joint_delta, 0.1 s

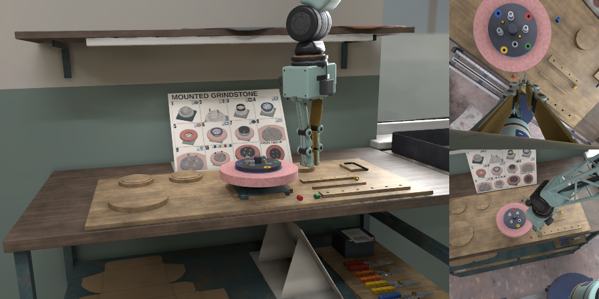R joints -34 20 131 -7 29 10, 482 279 122, 3 -5 -100, 50 -87 6, 12. Torso joints 25. Base. Camera -510 732 381, 95 -21 -21, -23 -97 -3

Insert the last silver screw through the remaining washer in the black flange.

R520501454574577493488 B500500500
